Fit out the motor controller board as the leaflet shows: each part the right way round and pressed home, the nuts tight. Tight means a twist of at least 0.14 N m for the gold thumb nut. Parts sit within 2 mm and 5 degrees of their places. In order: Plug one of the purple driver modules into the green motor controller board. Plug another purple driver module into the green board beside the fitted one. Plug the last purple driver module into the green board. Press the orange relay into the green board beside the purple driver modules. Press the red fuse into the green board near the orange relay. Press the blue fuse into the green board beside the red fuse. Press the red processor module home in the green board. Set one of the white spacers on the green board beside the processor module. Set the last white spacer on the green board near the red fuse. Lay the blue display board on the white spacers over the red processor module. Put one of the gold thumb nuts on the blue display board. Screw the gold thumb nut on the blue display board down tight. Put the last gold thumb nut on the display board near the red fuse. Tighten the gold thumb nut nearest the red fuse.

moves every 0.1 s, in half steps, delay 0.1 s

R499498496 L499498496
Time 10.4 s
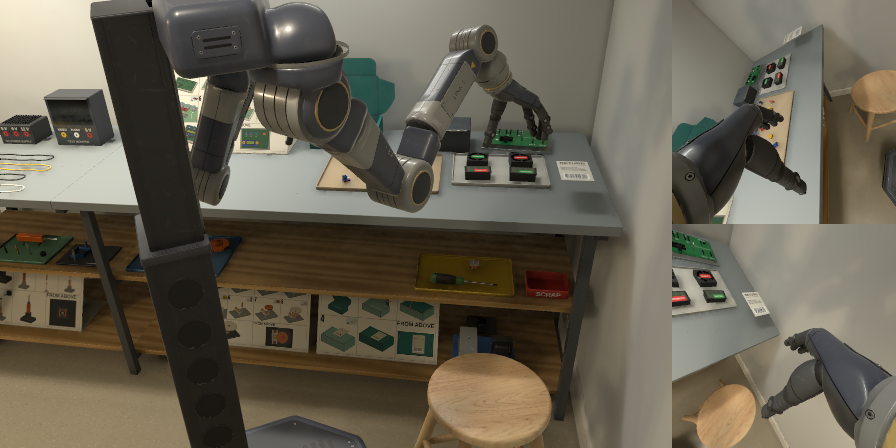C531 R581629533500600500594500534096t515488623i521606624m504606625r487607622l472604602e517622473 L475639578500600500406500466096t515512623i521394624m504394625r487393622l472396602e419640525

Rm500498500
Ri498500500m500481499r500489501l500498501
Ri496500500m500456485r500458494l502476507 L498500498
Ri495500500m502444462r502436467l506446496
Rm502458456r503448447l507438468
Ri498500500m502482468r502476456l504462454
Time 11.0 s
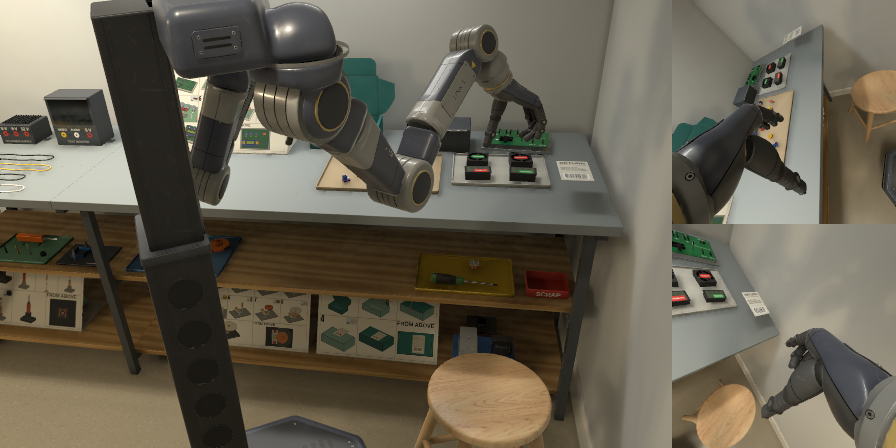C531 R582629533500600500594500534076t515488623i517605624m505553600r488551604l476564606e517622473 L475639578500600500406500466096t515512623i521394624m504394625r487393622l472396602e420640525

Rm501496486l502488462
R498500498m500499494l500500484
Rm500500496r500501495l501500495
R498504498m500500497r500500498 L499502496e500504500
R499514496r500500498e500516500 L499514496e500516500
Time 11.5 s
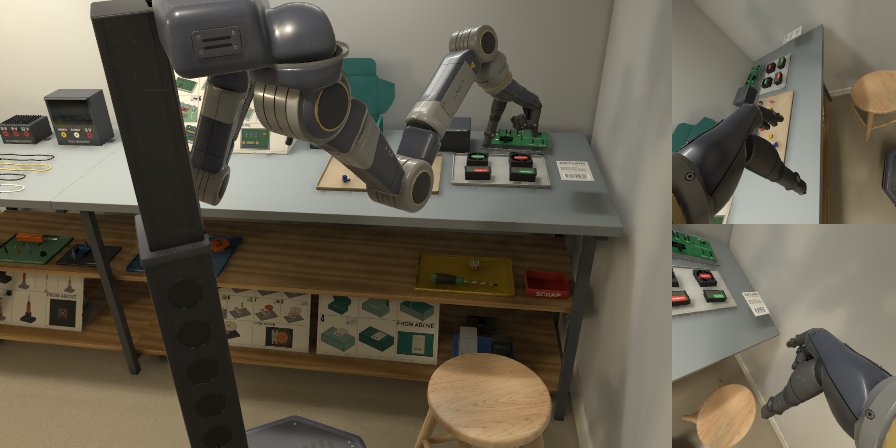C531 R581629533500600500594500534072t515488623i516605624m506544575r490540568l479539561e517622473 L475639578500600500406500466096t515512623i521394624m504394625r487393622l472396602e419640525

R499528496r500500498l500500499e500530500 L500528498e502532502
R500540498r500500498e500540498 L498542498e497538497
R500550498e497546497 L499552496e487534488
R499546496e500544498 L499546496e492536491
R497538497e500540500 L497538497e500540500
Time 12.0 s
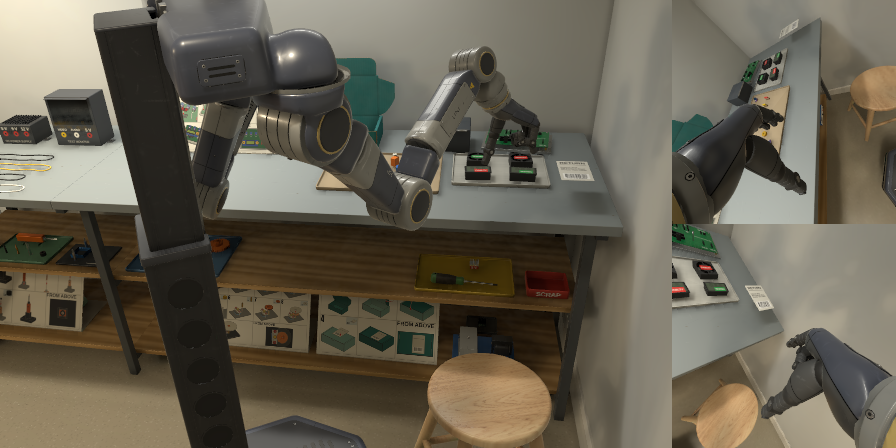C531 R582640533500600500594500534072t515488623i516605624m506544575r490540566l479539559e517630473 L475650578500600500406500466096t515512623i521394624m504394625r487393622l472396602e418647523

R498538498e500540500 L498538498e500540500
R500538498e500540500 L500540498e500540500
R500538498e500540500 L500538498e502540500
R499536496e502538500 L500536498e502540502
R497536497e502538500 L497536497e502540502
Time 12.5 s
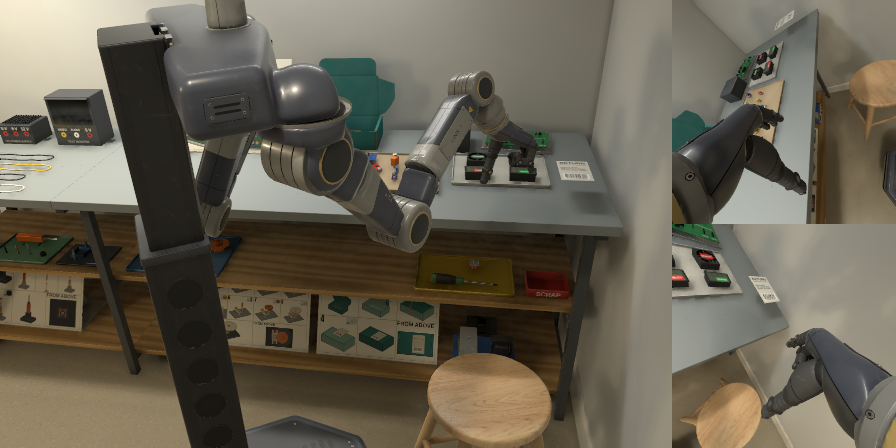C531 R582651533500600500594500534072t515488623i516605624m506544575r490540566l479539559e517642473 L475661578500600500406500466096t515512623i521394624m504394625r487393622l472396602e418658523

R500534498e502538502 L497534497e505542505
R500526498e503534505 L500524498e514548515
Re503520503 L500512498e511530514
Le505508503
hold
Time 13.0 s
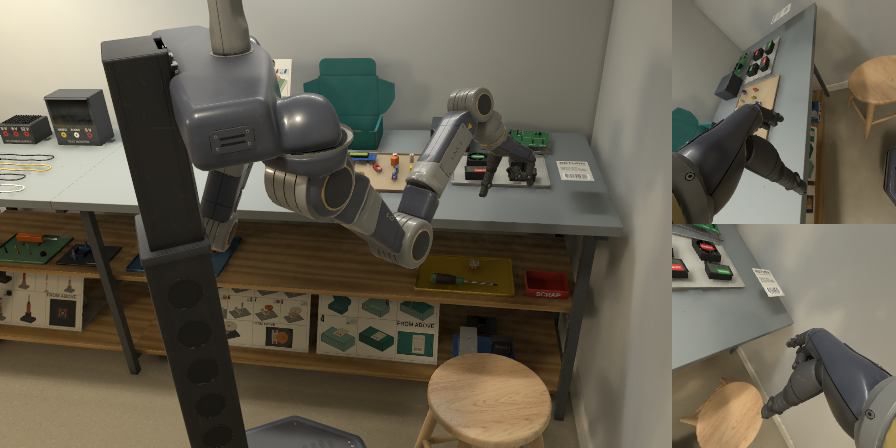C531 R582657533500600500594500534072t515488623i516605624m506544575r490540566l479539559e518651473 L475668578500600500406500466096t515512623i521394624m504394625r487393622l472396602e420669525

R497502497
hold
Rt500502501i500498501
R498500490t500510501i500490501 L498494502500496500500e500502508
R495500478500498500500t500512501i500489501 L498488509500490500500e500502518
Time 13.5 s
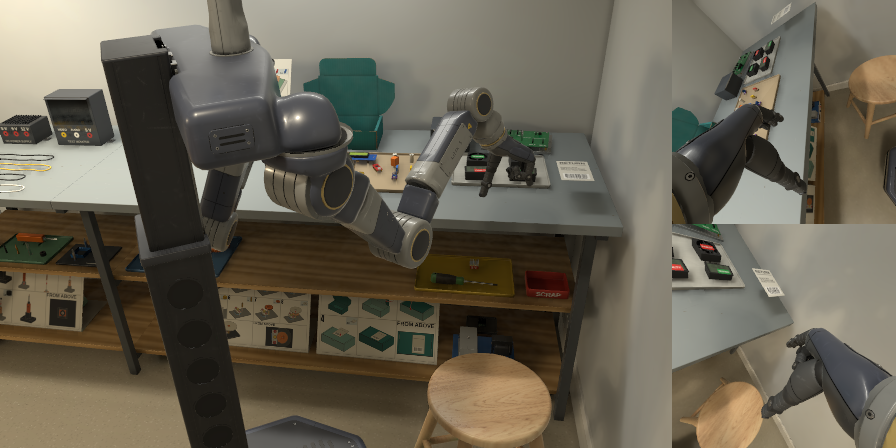C531 R581657533500600500594500534071t515489623i516604624m506544575r490540566l479539559e517650473 L475668578500600500406500466096t515512623i521394624m504394625r487393622l472396602e420668525

R491500459500494500500t500513501i499487501 L494476522500478500500e490498537
R485500440502492500500i499487500 L491462535500466500500e465486563
R480502418502490500500i500487500 L488450548500454500500e432464594
R476502401500486500500t500503498i500489500 L486440558502446500500e431446617
R475502393498484500500t500508499i500488500 L489434564502442500500e442430629
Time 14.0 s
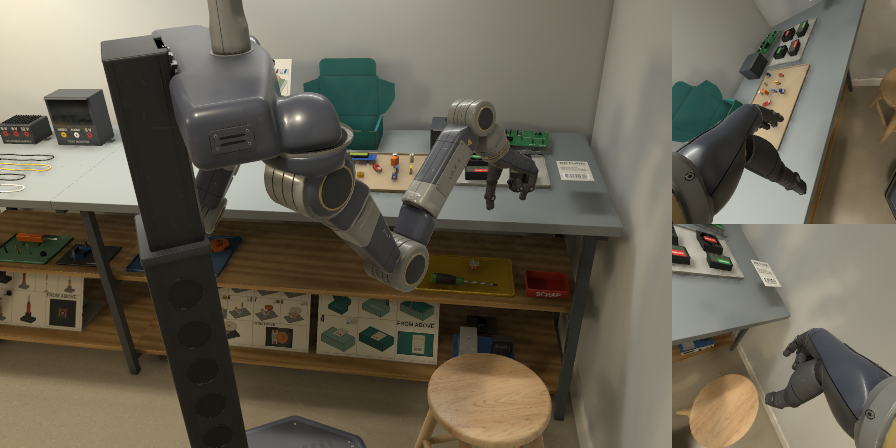C531 R578658517500600501591499540045t515503625i515583625m506544575r490540566l479539559e515657466 L473658588500600499421499439096t515512623i521394624m504394625r487393622l472396602e411664539

R477504392498486502500t500510500i500488500 L489434564502442500500e464422627
R481504404500488502500t500511500i500495500 L490440557502446500500
R484504416500488500500t500511500i500494500 L490448549502452500500
R485502432498490500500t500510500 L492456541500462500500
R486502446498494502500t500503500i500497500 L495466532500470500500
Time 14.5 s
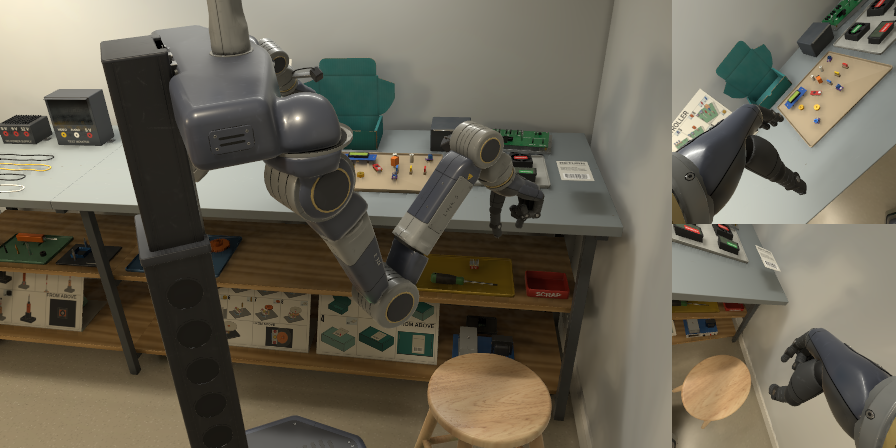C531 R573659492501600500586499551024t515518624i515571626m506544575r490540566l479539559e509666452 L470642604500600500460500408096t515512623i521394624m504394625r487393622l472396602e404646571

R490500461500496502500t501513497i502484496m500500498r500501498l500501499 L494476522500478500500
R495500477500496500500t500504500i500499500m500500499r500501500l501500500 L496486511500488500500
R497500486t500511498i501490498m500500499r500500499l500500499 L497492503502494500500
Rt499498501i499508501m500500501r500500501l500500501
Ri499506501
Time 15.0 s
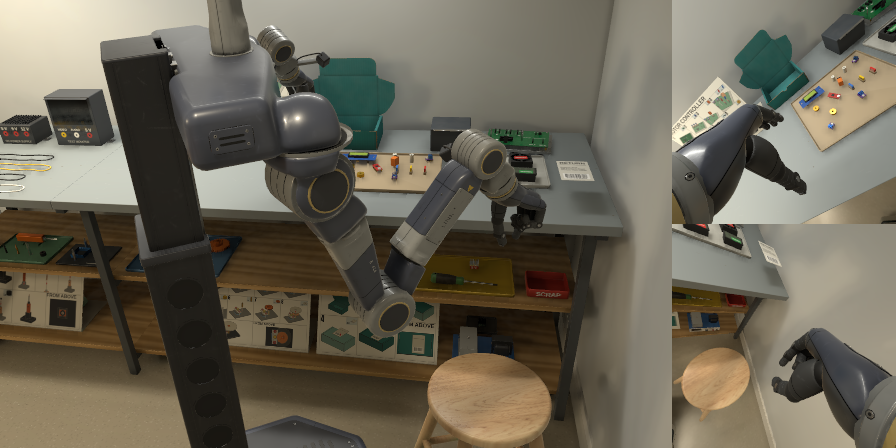C531 R571659485500600500584500554008t515529623i516561624m506544573r490540565l479539559e507667449 L470638609500600500474500404096t515512623i521394624m504394625r487393622l472396602e405639579

hold
L500500498
hold
hold
R499498496
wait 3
B502502505
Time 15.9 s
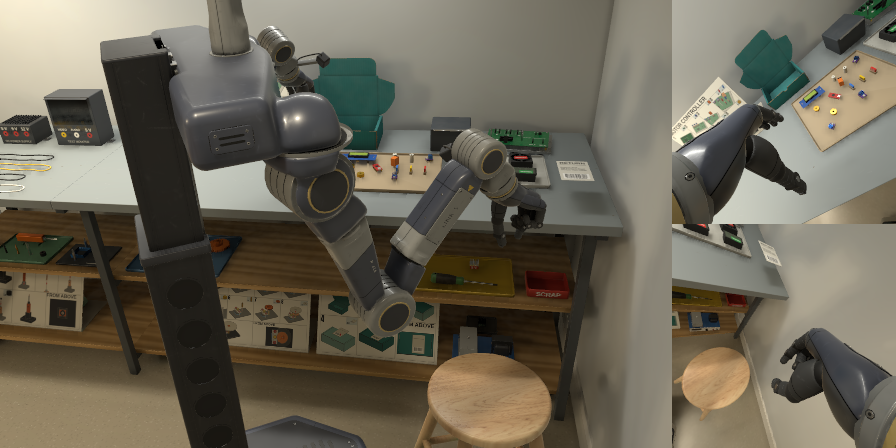C531 R571659485500600500584500554016t515526624i515568626m506544574r490541566l478539560e507667449 L470638609500600500474500404096t515512623i521394624m504394625r487393622l472396602e405639579

B505506514
B509511526
B512517537
B516521547
B518525556
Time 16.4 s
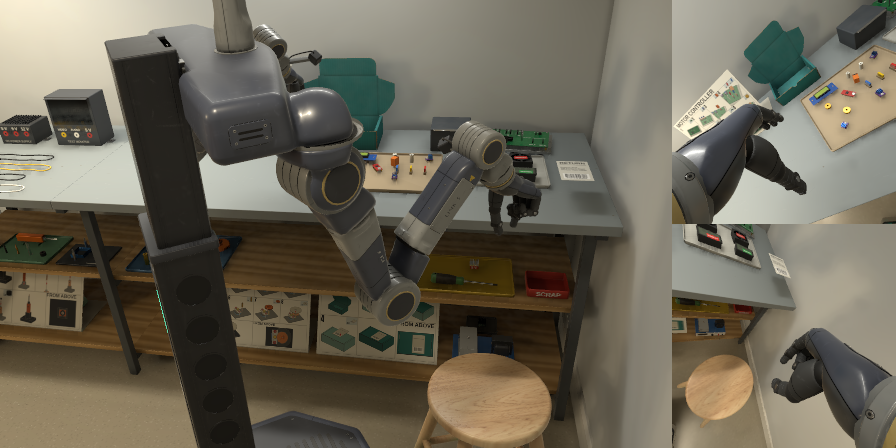C531 R572659499500600500580500560016t515526624i515568626m506544574r490541566l478539560e510667459 L462637615500600501481501402096t515512623i521394624m504394625r487393622l472396602e400639582

B520529564
B522532570
R496498499 B524533574
B524534576
B524534576
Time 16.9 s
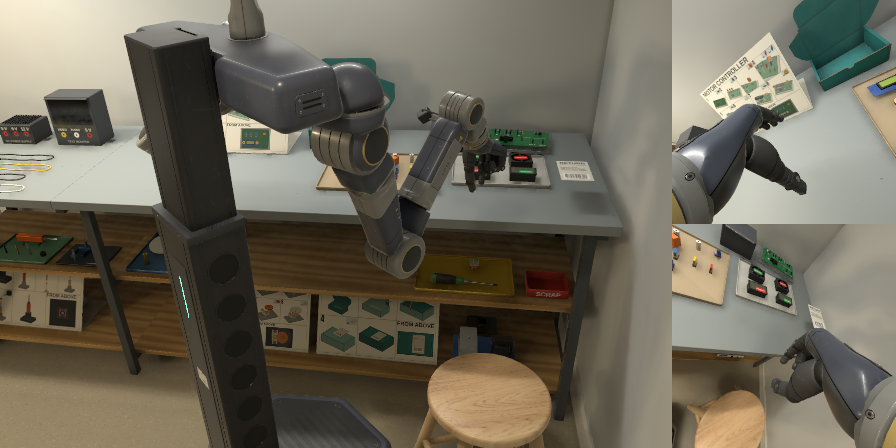C531 R566659549500600500562500578016t515526624i515568626m506544574r490541566l478539560e517667495 L430638635500600500506500400096t515512623i521394624m504394625r487393622l472396602e379639586

B523534575
B522532572
B521529566
B519526559
B517523551
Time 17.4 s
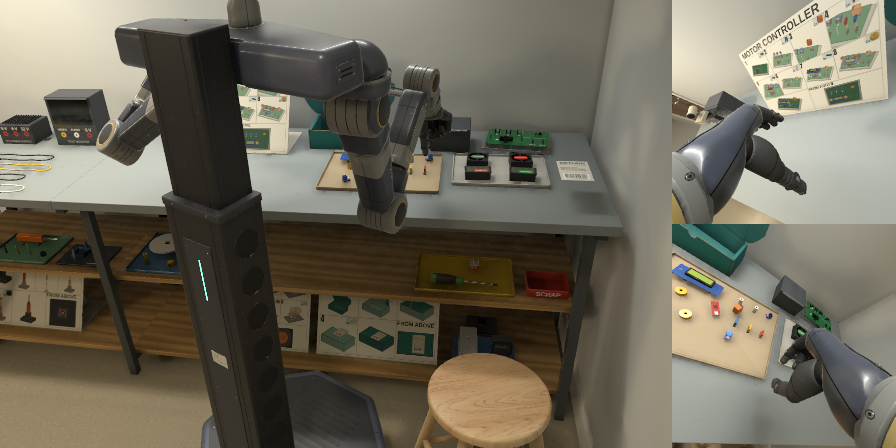C531 R545659601500600500538500592016t515526624i515568626m506544574r490541566l478539560e513667535 L391638646500600500533500406096t515512623i521394624m504394625r487393622l472396602e355639585

B514518541
B510513530
B506508519
B503503508
hold
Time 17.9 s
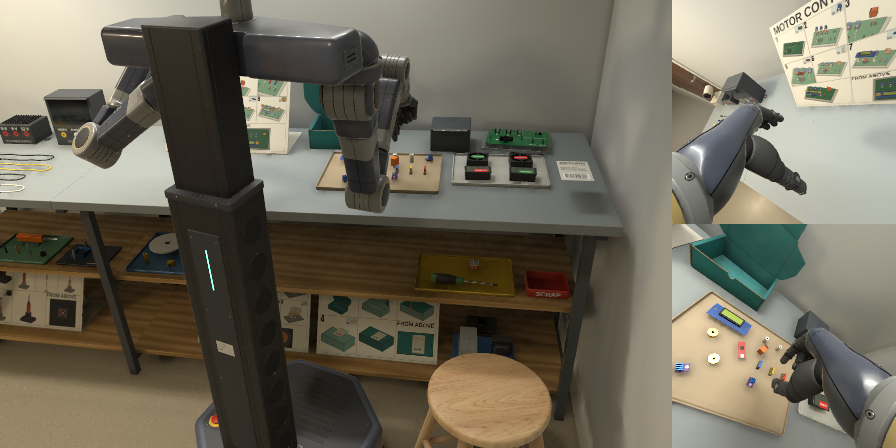C531 R529659625500600500524500597016t515526624i515568626m506544574r490541566l478539560e506667555 L370638648500600500546500411096t515512623i521394624m504394625r487393622l472396602e343639582

hold
hold
hold
hold
hold
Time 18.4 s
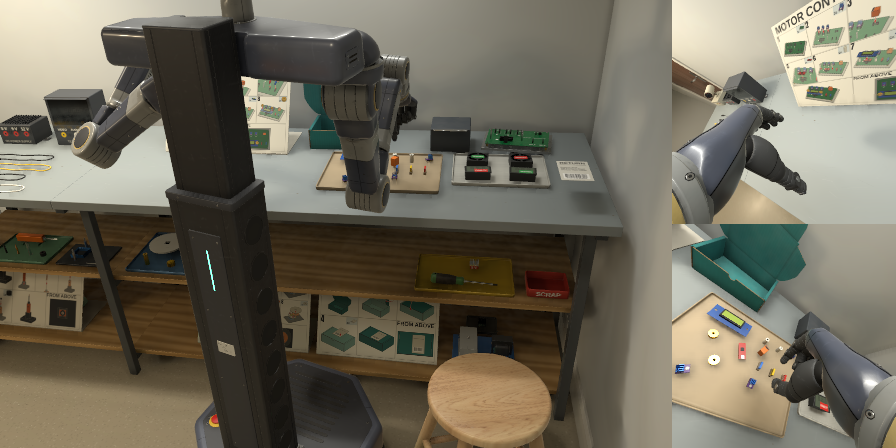C531 R529659625500600500524500597016t515526624i515568626m506544574r490541566l478539560e506667556 L370638647500600500546500411096t515512623i521394624m504394625r487393622l472396602e343639582

hold
R499510494
R496526491500498500500
R496550493
R499570494
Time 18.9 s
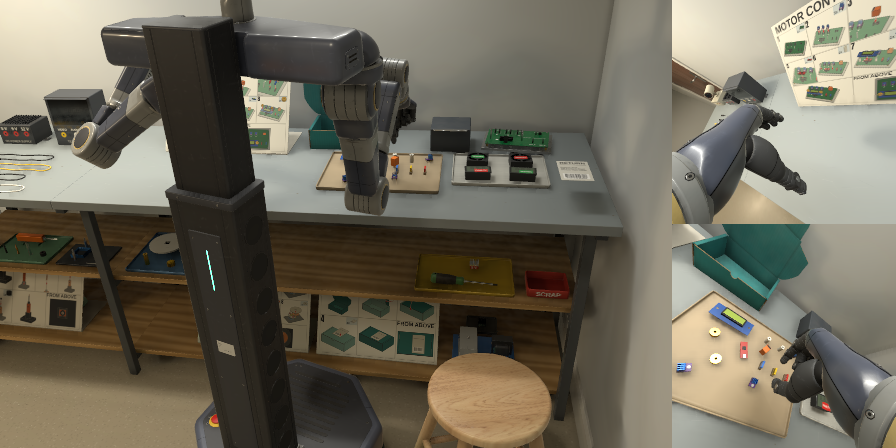C531 R528662625500600500524500597016t515526624i515568626m506544574r490541566l478539560e506669553 L370638648500600500546500411096t515512623i521394624m504394625r487393622l472396602e343639582

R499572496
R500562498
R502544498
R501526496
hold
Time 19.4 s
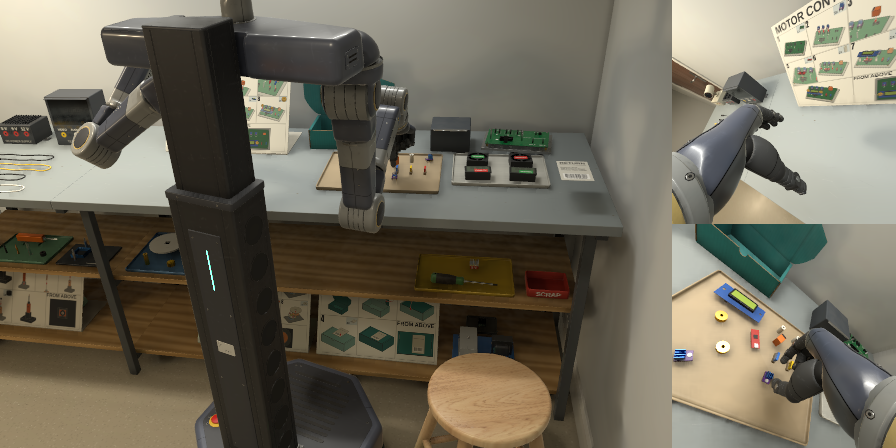C531 R528679624500600500523500597016t515526624i515568626m506544574r490541566l478539560e502672540 L370638647500600500546500411096t515512623i521394624m504394625r487393622l472396602e343639582

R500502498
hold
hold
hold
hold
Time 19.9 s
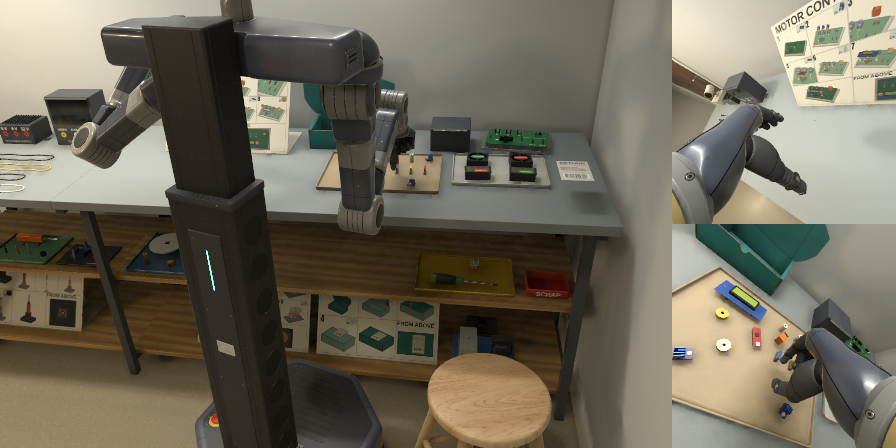C531 R528680624500600500523500597016t515526624i515568626m506544574r490541566l478539560e502672539 L370638648500600500546500411096t515512623i521394624m504394625r487393622l472396602e343639582

hold
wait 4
R501498496
R506494490
R513490483500502500500
R523490473500518502500
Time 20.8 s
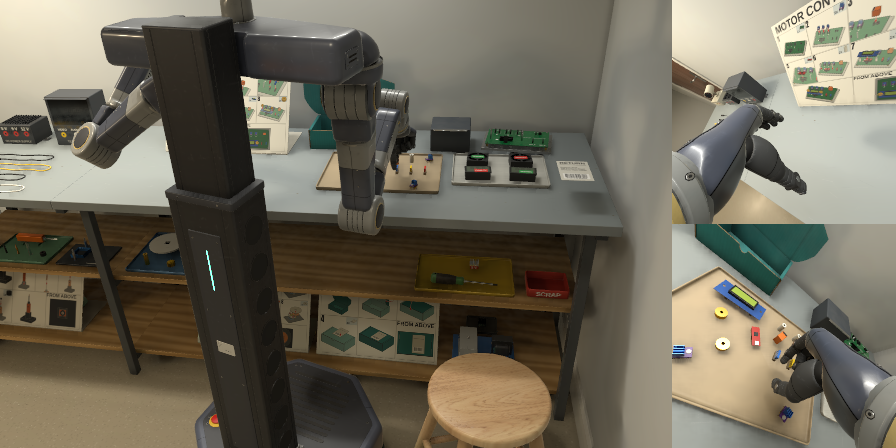C531 R529679623500600500524500597016t515526624i515568626m506544574r490541566l478539560e502672539 L370638648500600500546500411096t515512623i521394624m504394625r487393622l472396602e343639582

R531494463500534502500
R537500455500544500500
R539502453500546500500
R534508458500534500500
R526514468500520498500
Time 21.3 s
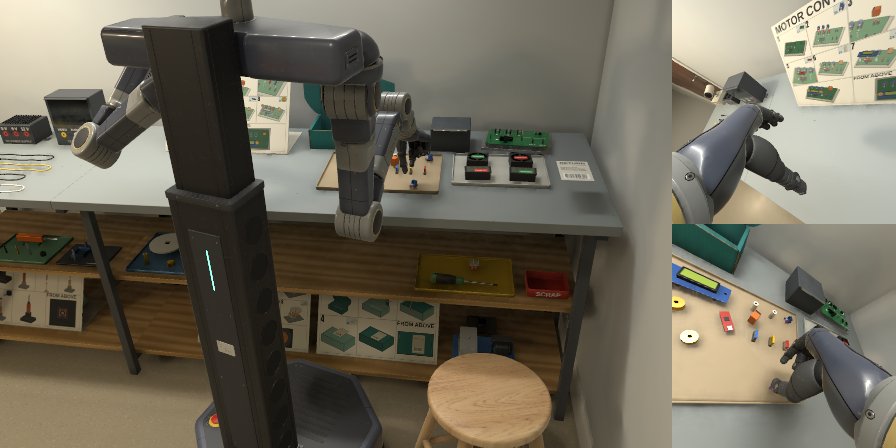C531 R537679613499600500555500584016t515526624i515568626m506544574r490541566l478539560e500673534 L370638647500600500546500411096t515512623i521394624m504394625r487393622l472396602e343639582

R516516480500510498500
R506516490
R501510496
R500504498
hold
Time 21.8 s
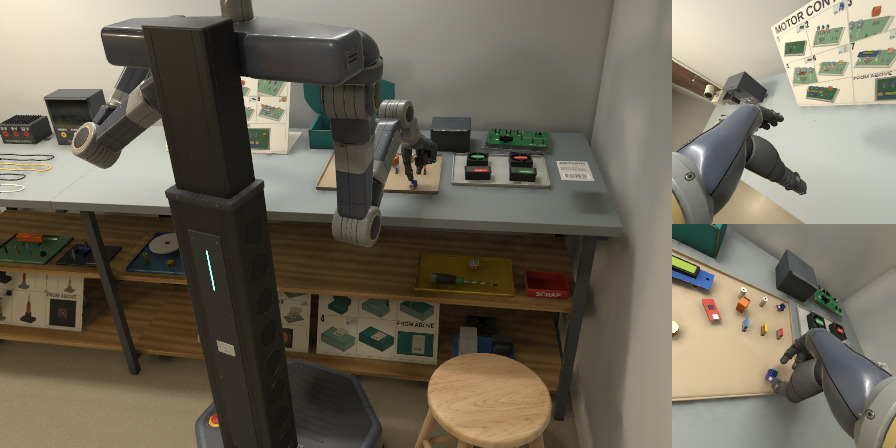C531 R540683610500600500560500580016t515526624i515568626m506544574r490541566l478539560e499674529 L370638648500600500547500411096t515512623i521394624m504394625r487393622l472396602e343639582

hold
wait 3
R502508498t500501500i500498500
R500516498t501512498i501487497m500500499r500500499l501500499
R499518496500500502500t500503500i500496500m500499500r500499500l501500500
R500514498t501510498i501490497m500500499r500500499l501500499
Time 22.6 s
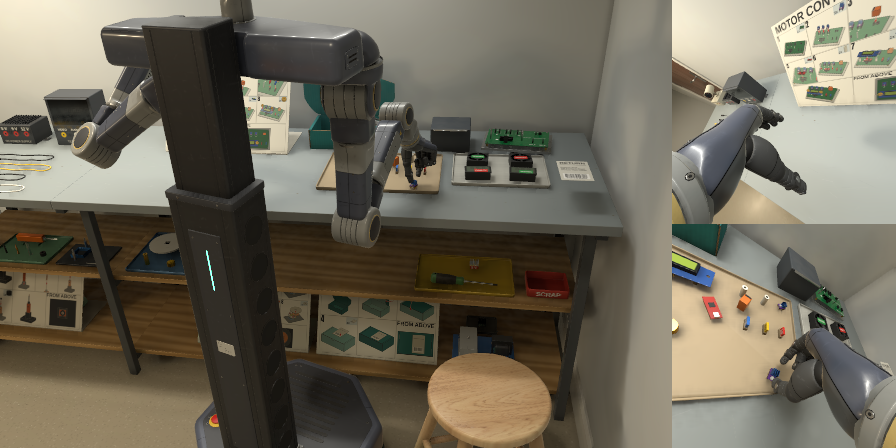C531 R540685610500600500560500580012t515528624i515565625m506544574r490541566l478539560e499674528 L370638648500600500546500411096t515512623i521394624m504394625r487393622l472396602e343639582

R502510498t502521492i503480492m500500497r500500497l500500498
Rt500502499i500497499m500501500r500500499l500499500
Rt501507498i501493498m500500498r500500498l500500498
R501506496500500500500t500501500i500499500m500500497r500500497l501500497
Rt500500501i500500501l501501497
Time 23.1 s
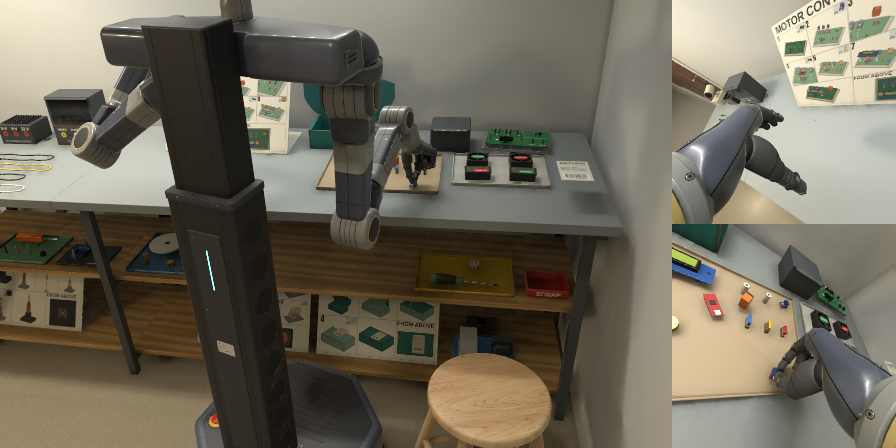C531 R540686610500600500560500580000t515536622i516556623m506544572r490540564l479539558e498674526 L370638647500600500547500411096t515512623i521394624m504394625r487393622l472396602e343639582

Rm500500497r500500497l501501498
Rt500502500i500498500m500500497r500501498l500501498
Rt501504499i501495499
R500500498t501506498i501493498r500501499
Rt501507498i501493498r500501499
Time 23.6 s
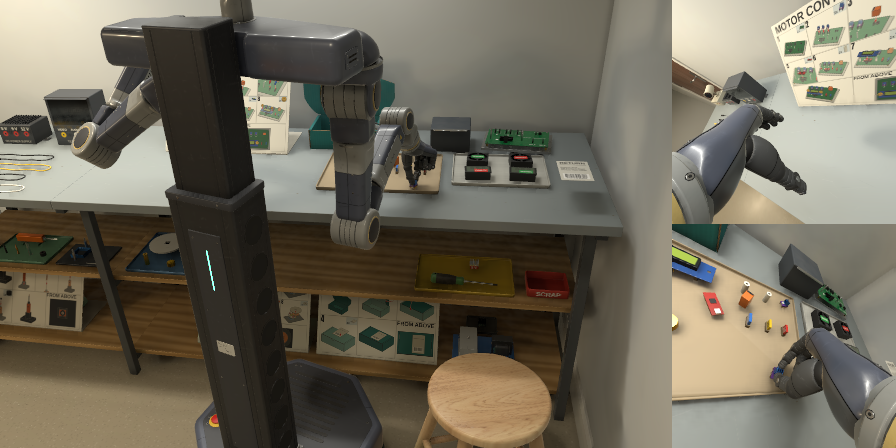C531 R540687610500600500560500580001t515535623i516557625m507544567r490541560l479540554e498674526 L370638648500600500546500411096t515512623i521394624m504394625r487393622l472396602e343639582

Rt501508498i501492497m500500499
R502494498t501509498i502491497r500501498l500501499
R502486498t501510497i502489496m500501498
R502480498t501512497i502488496l500501498
R502474498t500507498i500494498r499501499
R502454498t501507498i501494498m500500499
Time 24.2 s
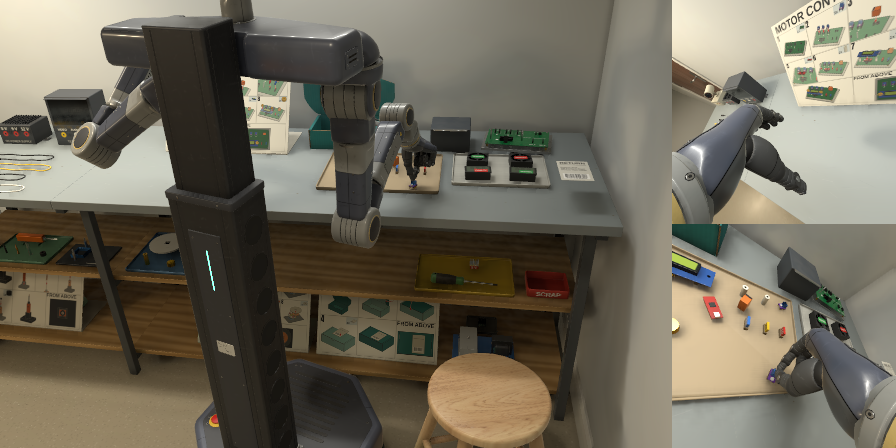C531 R540684610499600500560500580000t516540622i517551623m507545565r490542558l478541552e499674528 L370638648500600500546500411096t515512623i521394624m504394625r487393622l472396602e343639582

R505436495t499497502i499504503m500499510r500498508l501498508
R505454493t499499502i499502503
Rt499500502i499500502
Rt500503501i500496500
Rt501502499i501495498
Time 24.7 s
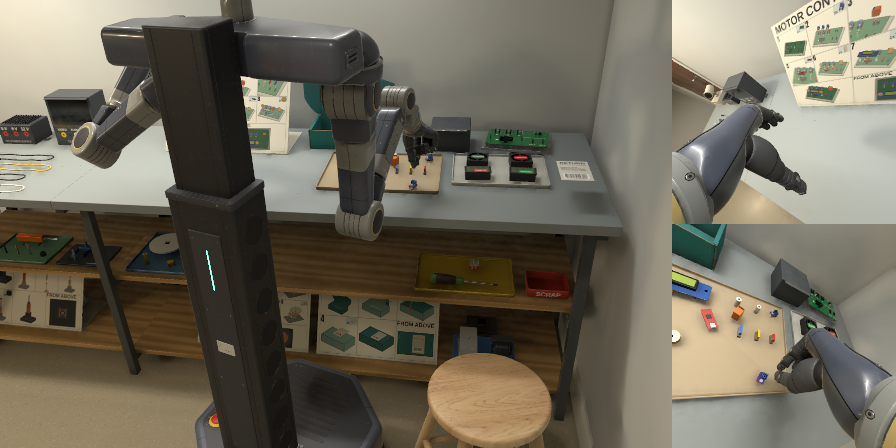C531 R541674609500600500560500580000t515539625i516553626m507544574r490540565l479539560e501673535 L370638648500600500546500411096t515512623i521394624m504394625r487393622l472396602e343639582

Rt501509497i502489497m500500498r500500499l500500499
Rt501507498i501494498m500500497r500500497l500500497
Rt500506499i500498500m500500497
Rt500507499i500496499m500500497r500500497l500500497
Rt501506498m500500497
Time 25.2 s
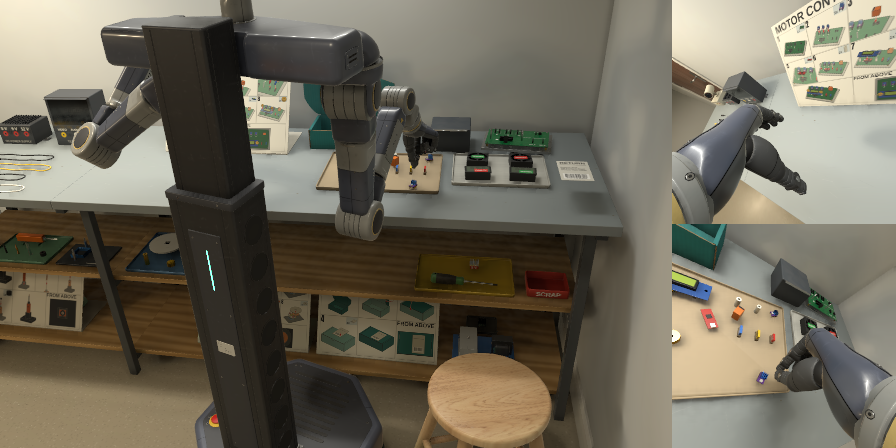C531 R541674609500600500560500580000t515540625i517551626m507544572r490540563l479539557e501673535 L370638647500600500546500411096t515512623i521394624m504394625r487393622l472396602e343639582

R500504498t501503498i501498499m500500498r500501499
R500514498t501494499i500506500m500500501r500500502l500500501
R498526498500502500500t500486500i499515501m500500504l501499502
R496534499t500485500i498517500m500500505r500499503l500500504
R496532499500502500500r500500502l500500502
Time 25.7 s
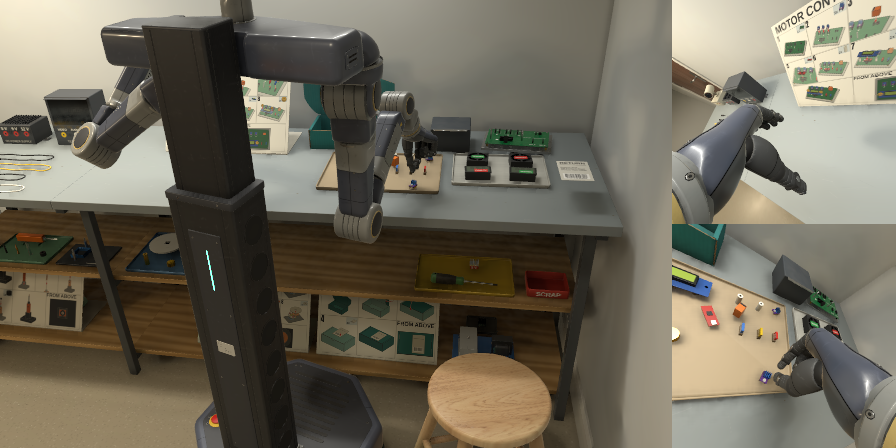C531 R540678609500600500561500580005t515532624i516560626m507544572r490540564l479539557e500673532 L370638647500600500546500411096t515512623i521394624m504394625r487393622l472396602e343639582

R498522498i499505499r500500502
R500512498l500500501
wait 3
Rt500501500
hold
R502498498500502500500
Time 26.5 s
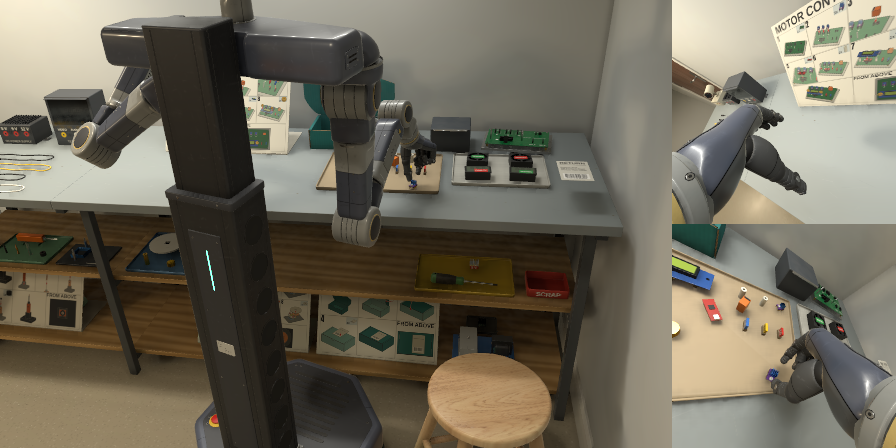C531 R540683609500600500561500579016t515525624i515568625m507544575r490540566l478539560e499674528 L370638648500600500546500411096t515512623i521394624m504394625r487393622l472396602e343639582

hold
hold
hold
R500510498t500504500i500496500
R502520498
R501520496t500504500
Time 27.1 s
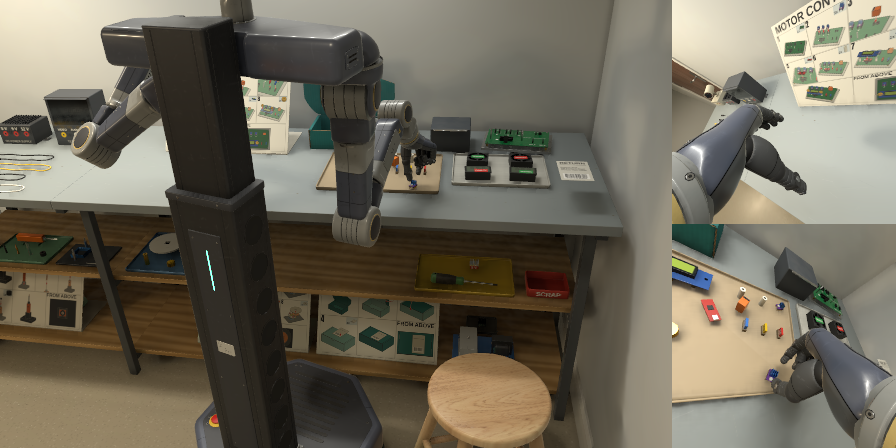C531 R540683609500600500562500579015t515526624i515568625m507544575r490540566l478539560e499674528 L370638648500600500546500411096t515512623i521394624m504394625r487393622l472396602e343639582

R502514498i500498500m500500499l501500499
R500510498t500507498i501493498m500500497r500500498l501500498
Rt500501500i500499500m499500500r499500500l501500500
Rt501506499i501494499m500500499r500500499l500500499
R502500498t500498501i500502501m500500502r500500501l500500501
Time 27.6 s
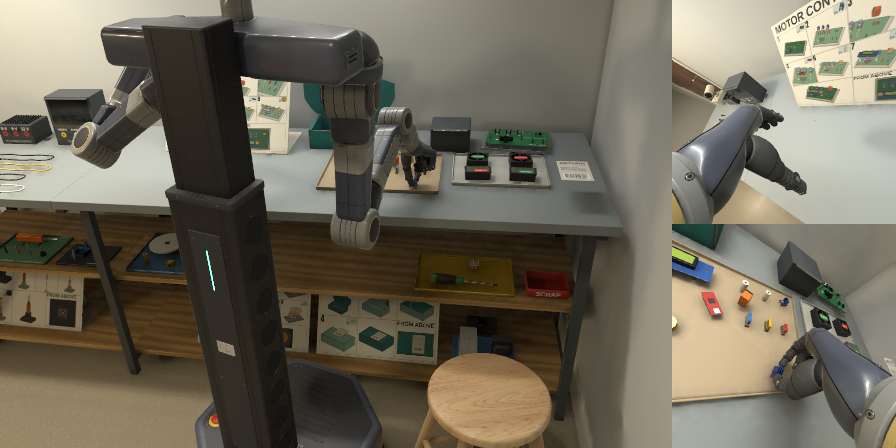C531 R540687609500600500562500579004t515533623i516561624m507544573r490540565l479539559e498674526 L370638648500600500546500411096t515512623i521394624m504394625r487393622l472396602e343639582

Rt500505499i500495499m500500499r500501499l500500499
Rt499496501i499504501m500500501r500500501l500500501
Rt499495501
hold
Rt500503501i501496501
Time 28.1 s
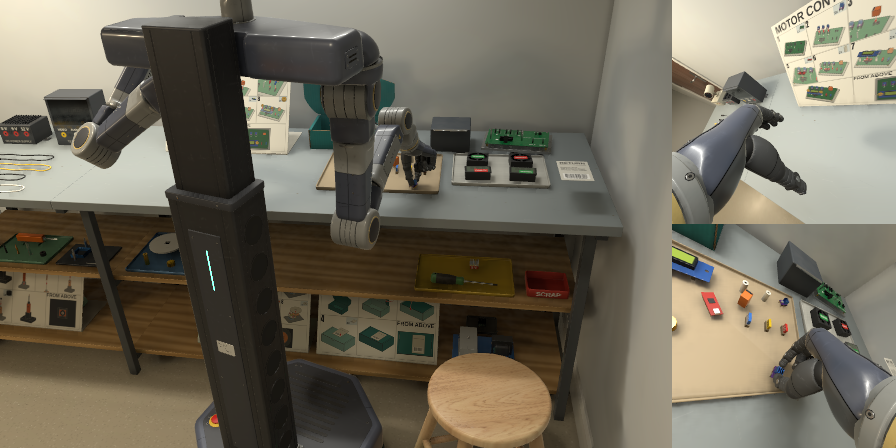C531 R540687609500600500562500579006t515532624i515562625m506544574r490540566l479539559e498674526 L370638648500600500546500411096t515512623i521394624m504394625r487393622l472396602e343639582

Rt500505500i500495500
Rt500506500i500494500
Rt500506500i501493500
Ri500498500
Rt500506500i500498499
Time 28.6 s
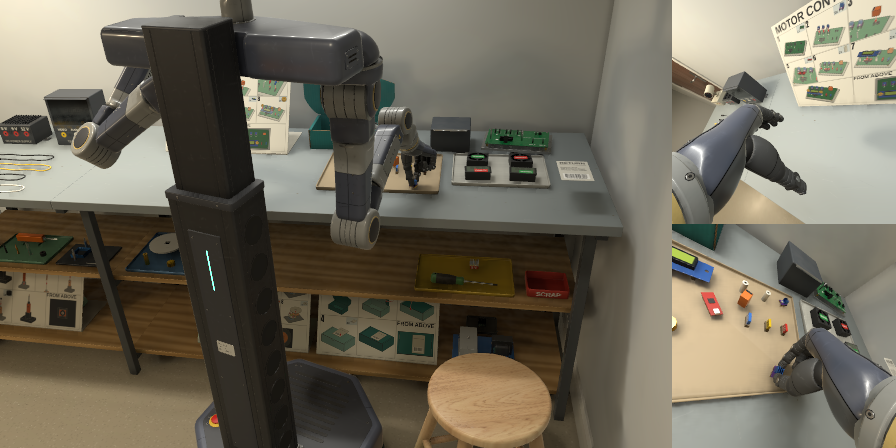C531 R540687609500600500562500579002t515535625i515559627m507544574r490540566l479539560e498674526 L370638647500600500546500411096t515512623i521394624m504394625r487393622l472396602e343639582

Rt500504499i501491498
Rt501511496i502486496m500500499r500500499l500500499
Rt502517493i503481493m500500497r500500497l501500497
Rt502521492i503480492
Rt502519493m500500497r500500497
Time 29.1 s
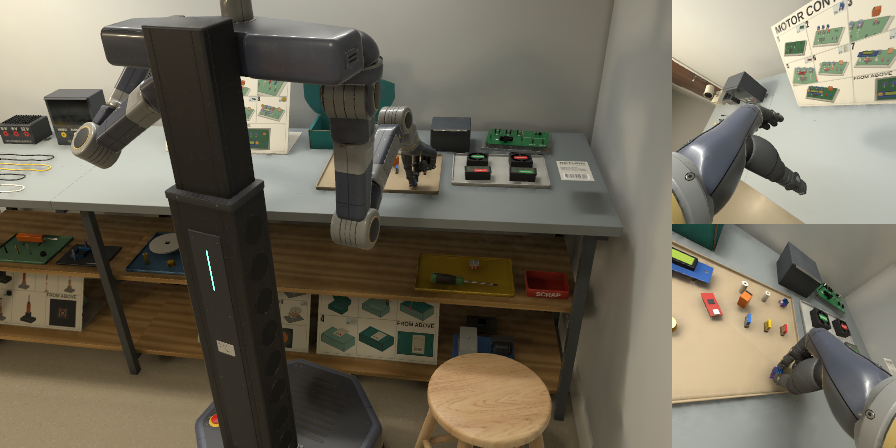C531 R540687610500600500562500579000t515535625i516556627m507544573r490540565l479539559e498674526 L370638648500600500546500411096t515512623i521394624m504394625r487393622l472396602e343639582

Rm500500497r500500497l501500497
R499500496m500500497
R499492496m500500497r500500497
R502486498m500500497r500500497l500500498
R502478500502500498500
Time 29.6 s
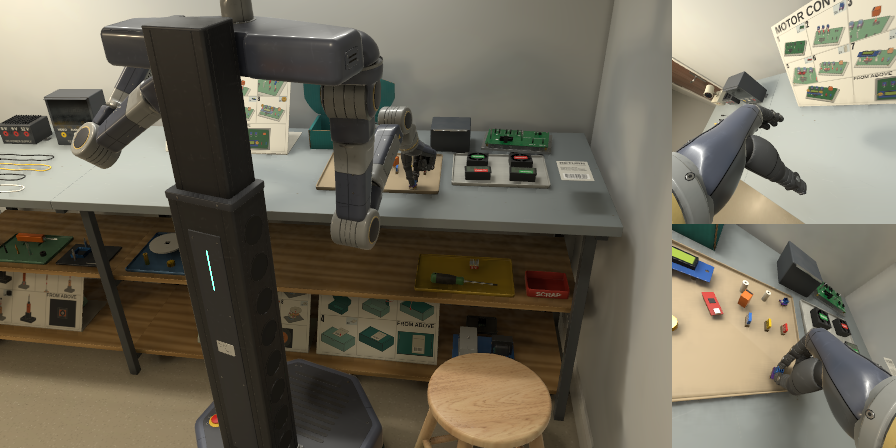C531 R540687609500600500562501579000t514536625i516556627m507544568r490540561l479539555e498674526 L370638648500600500546500411096t515512623i521394624m504394625r487393622l472396602e343639582

R502470498m500500497r500501498l500501498
R501450496500500500500
R509430492t503519494m500500497r499501499
R526416478m500501498r499501499l500501499
R545416462500502500500
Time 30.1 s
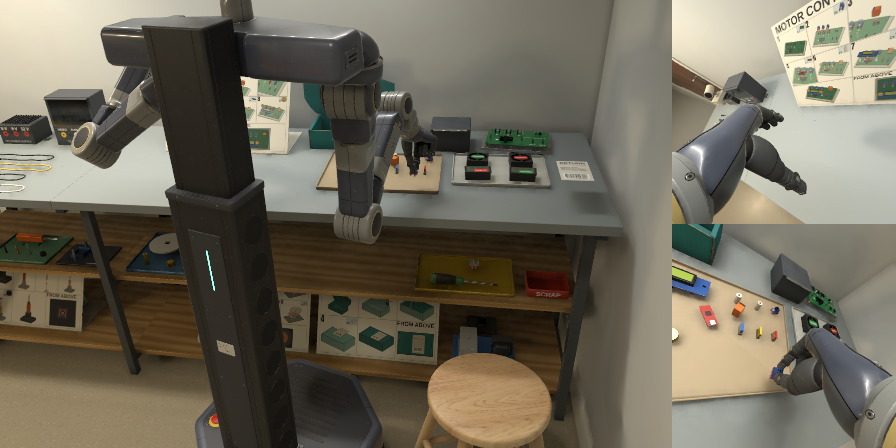C531 R541675609501600500562500578000t514536625i516556627m507544564r490540558l479540552e500673533 L370638647500600500547500411096t515512623i521394624m504394625r487393622l472396602e343639582

R568436444500508500500
R582462433500512500500t504519493i503481493r500501499l500501499
R588482426498512500500
R590494425498512500500
R592498425500510500500r500502499
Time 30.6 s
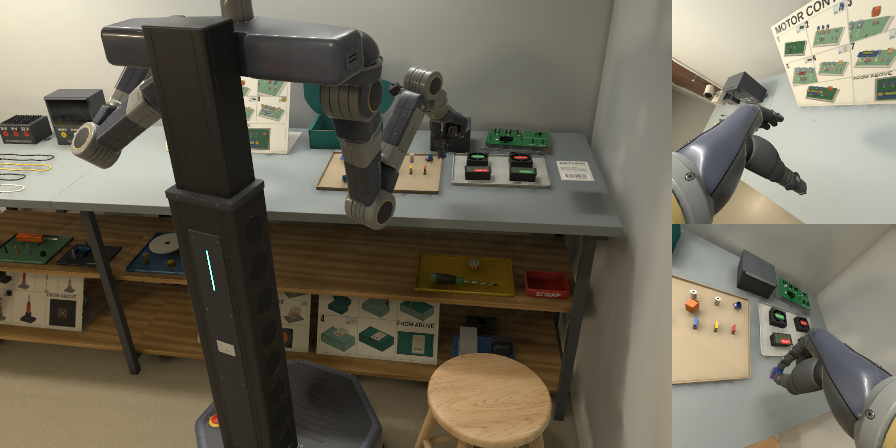C531 R559660594500600500568500574000t515536625i516556627m507545563r490542556l478542551e508671545 L370638647500600500546500411096t515512623i521394624m504394625r487393622l472396602e343639582

R590500425500510500500
R589500428500510500500
R583500431500510500500
R574500437500510498500
R562498448500508498500
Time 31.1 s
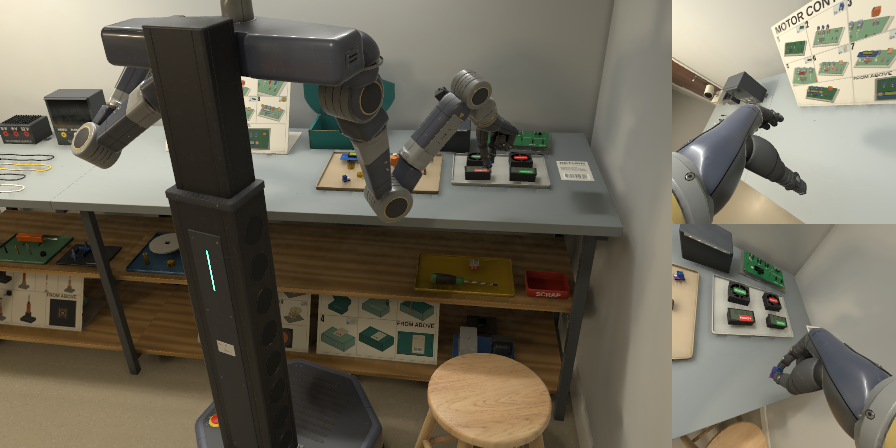C531 R584660574499600500574500567000t515537625i516557627m507545563r490543556l478542551e519668548 L370638647500600500546500411096t515512623i521394624m504394625r487393622l472396602e343639582

R548498459500506498500
R536500468500504500500
R524500478500504500500
R514500487
R507498494
